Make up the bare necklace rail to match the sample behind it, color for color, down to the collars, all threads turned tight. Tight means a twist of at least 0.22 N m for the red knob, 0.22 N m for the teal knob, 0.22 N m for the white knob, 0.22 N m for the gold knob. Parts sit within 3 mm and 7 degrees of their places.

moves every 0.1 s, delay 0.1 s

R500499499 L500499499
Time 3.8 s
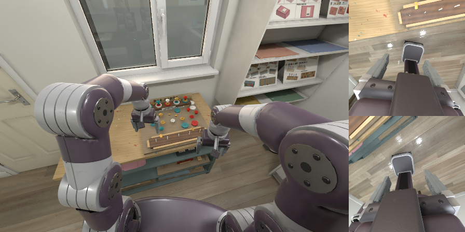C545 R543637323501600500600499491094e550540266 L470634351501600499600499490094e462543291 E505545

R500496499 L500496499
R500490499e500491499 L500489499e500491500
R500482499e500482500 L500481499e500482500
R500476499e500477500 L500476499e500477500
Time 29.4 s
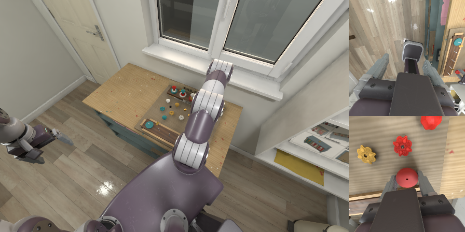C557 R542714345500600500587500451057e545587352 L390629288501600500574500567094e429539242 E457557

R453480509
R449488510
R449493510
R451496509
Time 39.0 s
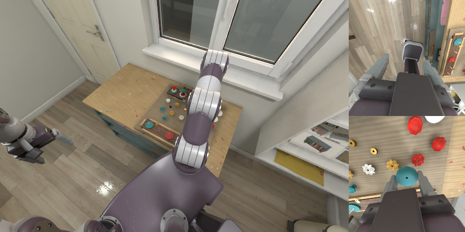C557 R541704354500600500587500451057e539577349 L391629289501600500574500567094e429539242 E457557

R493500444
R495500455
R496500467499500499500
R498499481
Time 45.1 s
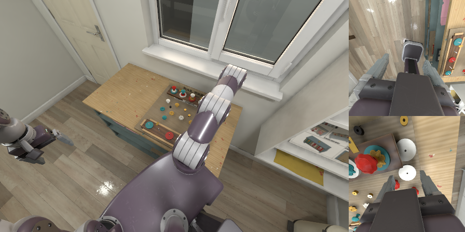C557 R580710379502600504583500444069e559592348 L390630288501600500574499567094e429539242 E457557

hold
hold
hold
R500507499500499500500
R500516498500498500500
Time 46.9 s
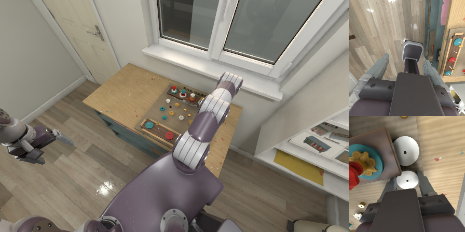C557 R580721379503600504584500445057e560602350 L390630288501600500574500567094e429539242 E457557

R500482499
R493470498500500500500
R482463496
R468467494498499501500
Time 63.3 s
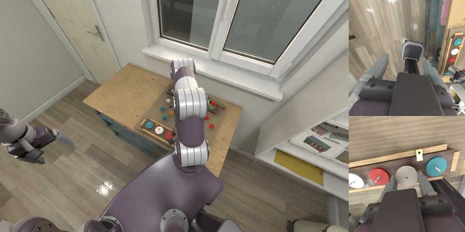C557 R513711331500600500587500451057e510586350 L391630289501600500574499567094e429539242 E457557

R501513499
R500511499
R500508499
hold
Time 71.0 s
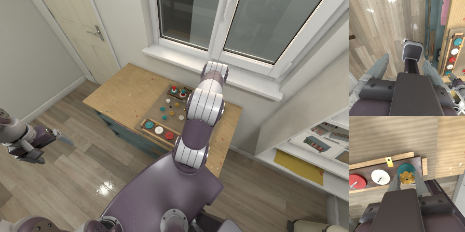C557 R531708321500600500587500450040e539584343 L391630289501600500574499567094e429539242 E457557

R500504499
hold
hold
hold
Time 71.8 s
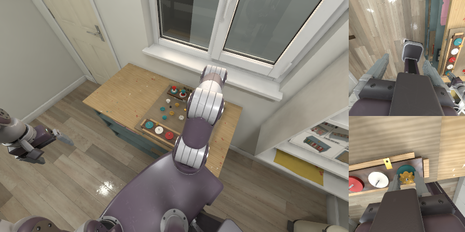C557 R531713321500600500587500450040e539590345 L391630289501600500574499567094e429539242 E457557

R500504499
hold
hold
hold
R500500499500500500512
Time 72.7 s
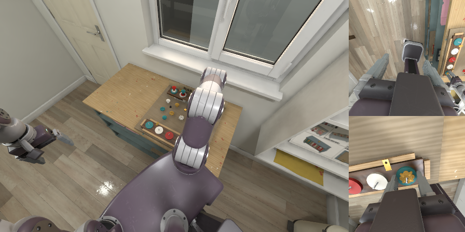C557 R531714321500600500587500450052e540591345 L391630289501600500574499567094e429539242 E457557

R499480501
R493471510500497500500
R482469525500494500500
R473477538500491500500
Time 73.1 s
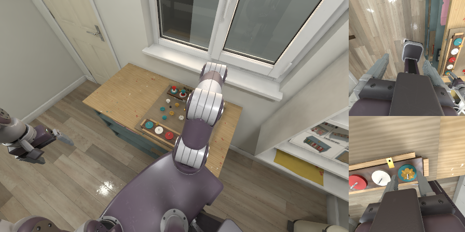C557 R529705324500600500588500452052e531579343 L390630289501600500574500567094e429539242 E457557

R468487546500489501500
R467496548500489501500
R468499549500489501500
R467499549500489501500
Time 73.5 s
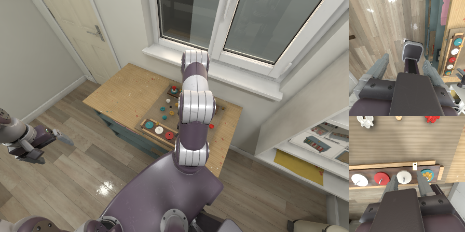C557 R517701343501600500594499466052e515574345 L391630289501600500574500567094e429539242 E457557

R467499549500489501500
R468499548501489500500
R467499550501489500500
R466499549501489501500
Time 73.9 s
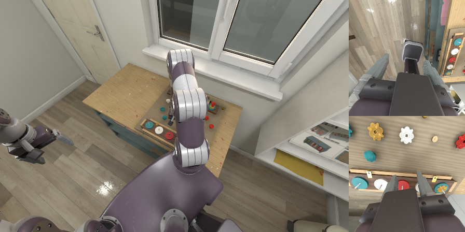C557 R504701364501600500598499481052e505576348 L391630288501600500574500567094e429539242 E457557

R467499549500489501500
R467499549500489501500
R467499548501489501500
R468501546501489501500
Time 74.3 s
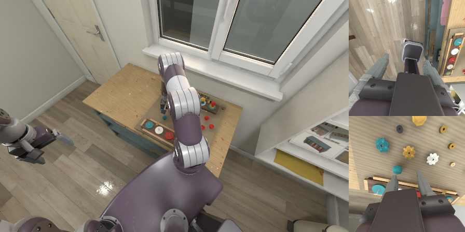C557 R491701385501600499600499497052e498584353 L391630288501600500574499567094e429539242 E457557

R471506543501490501500
R477511533501492501500
R487514518501494501500
R495512506501496501500
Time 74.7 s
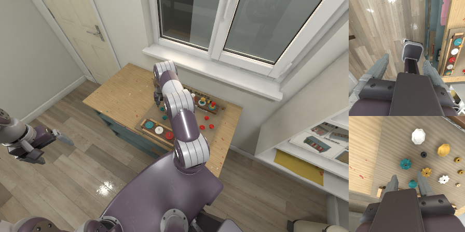C557 R480705401501600499599499510052e493596357 L391630288501600500574499567094e430539242 E457557

R499506501
hold
hold
hold
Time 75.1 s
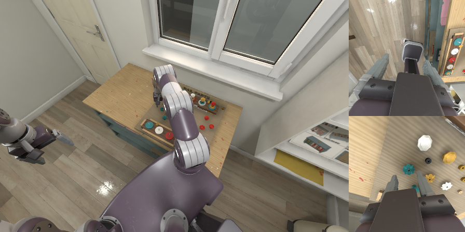C557 R479707402500600500599500513052e493598357 L391630288501600500574499567094e430539242 E457557

hold
hold
hold
R504507499500502500500
R506515500500505500500
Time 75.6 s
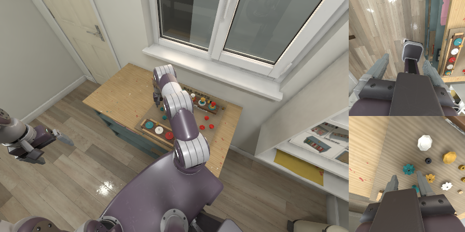C557 R480708402500600500599500512052e493599358 L391630288501600500574499567094e430539242 E457557

R505522500500505500500
R502523500501504500500
R501518499
R500511499
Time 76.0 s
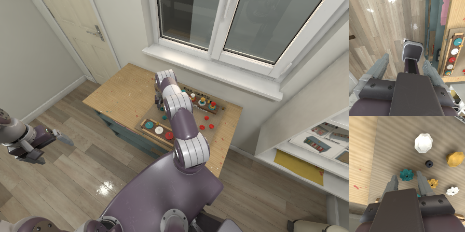C557 R481718402500600500600500506052e494607359 L391630288501600500574499567094e430539242 E457557

R500504500
R500501499
hold
hold
R500499499500500500482
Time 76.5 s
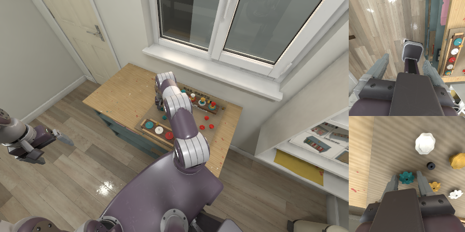C557 R481719402500600500600500506052e494608359 L391630288501600500574499567094e430539242 E457557

hold
hold
hold
R501492497
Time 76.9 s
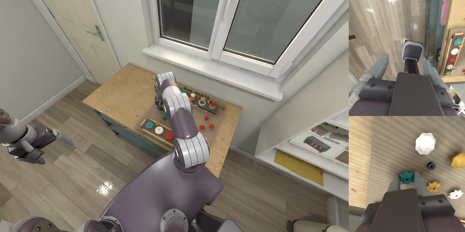C557 R481719402500600500600500506040e494608359 L391630288501600500574499567094e430539242 E457557

R503482494500500500493
R509474485500502500504
R518472472500507500500
R525477461499511500500
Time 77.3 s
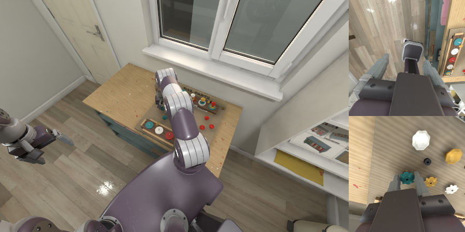C557 R484712398500600501600500504040e496596357 L391630288501600500574500567094e430539242 E457557

R529484455499512500500
R531491453499513499500
R531496452499513499500
R531498453499513499500
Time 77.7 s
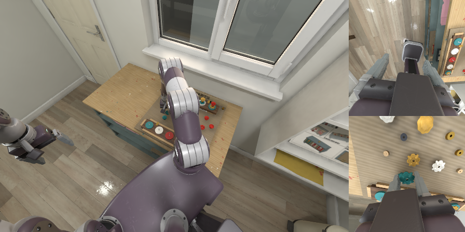C557 R495706380500600501599500486040e502583352 L391630288501600500574499567094e429539242 E457557

R531499453499513500500
R531499453500513500500
R530499453500513499500e520493490
R529499454500513499500e520496491
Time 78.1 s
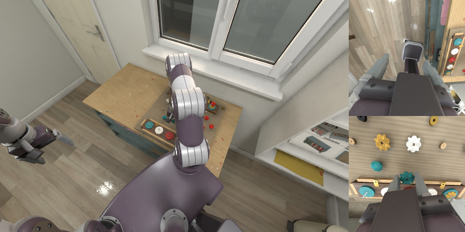C557 R508706361500600501595500468040e510579348 L391630288501600500574499567094e429539242 E457557

R528500457499512500500e522498495
R522500465499510500500e519499498
R515500475499507499500e514501498
R509499486500504499500e507500498
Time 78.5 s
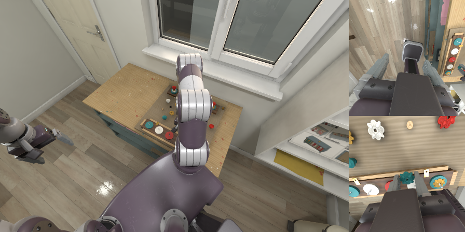C557 R517706345500600500588500453040e517578347 L391630289501600500574499567094e429539242 E457557

R504499494e504500500
hold
hold
R500499499
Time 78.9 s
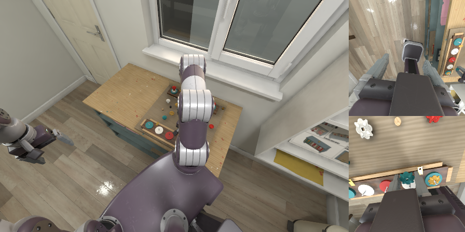C557 R519706343500600500587500451040e518579346 L391630289501600500574499567094e429539242 E457557

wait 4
R496500490
R491501481
R488502477
R489502477
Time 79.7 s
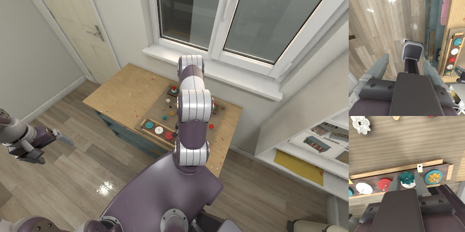C557 R516707338500600500587500451040e515580346 L391630289501600500574500567094e429539242 E457557

R492502482
R495501487
R497501493
R499502497
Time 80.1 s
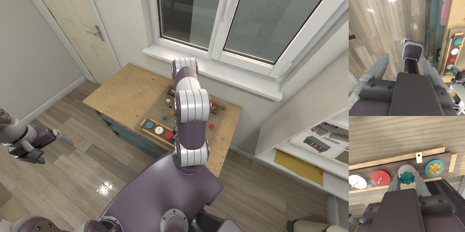C557 R513707332500600500587500451040e511582346 L391630289501600500574499567094e429539242 E457557

R500503500
R500504500
hold
hold
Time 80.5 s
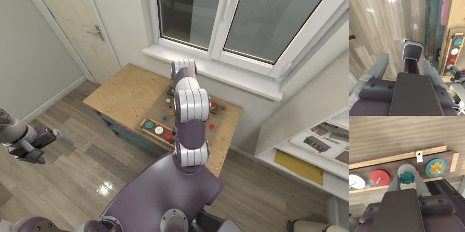C557 R513709332500600500587500451040e511583346 L391630289501600500574499567094e429539242 E457557

hold
R501505499
R501510499
R500511499
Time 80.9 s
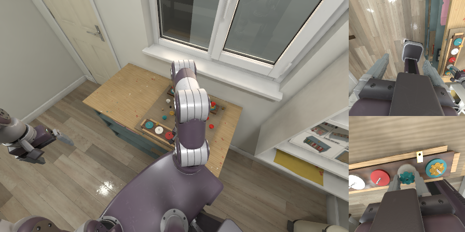C557 R513711332500600500587500451040e511586347 L391630289501600500574499567094e429539242 E457557

R500508499
hold
hold
hold
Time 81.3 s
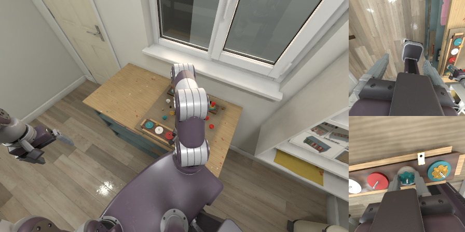C557 R513714332500600500587500451040e511588348 L391630288501600500574499567094e429539242 E457557

R500500499500501500512
hold
R500500499500500500500
hold
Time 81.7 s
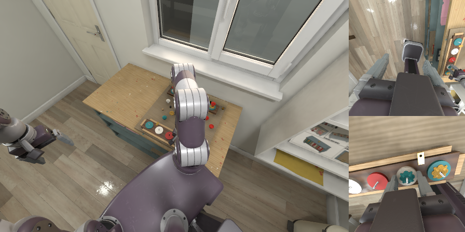C557 R513714332500600500587500450052e511588348 L391630289501600500574499567094e429539242 E457557

R500493500
R500482502500499500500
R497479514500496500500
R492486534500493500500
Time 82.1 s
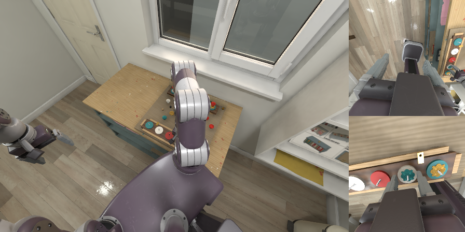C557 R513709334500600500588500453052e511582346 L391630289501600500574499567094e429539242 E457557

R488493549500491500500
R487498553500490500500
R487499555500490501500
R487499554500490501500
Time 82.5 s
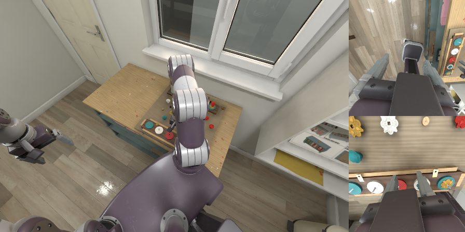C557 R508707356500600500594500465052e508580348 L391630288501600500574499567094e429539242 E457557

R487498553501490500500
R487498553501490500500
R488499552501491500500
R488499548500491501500
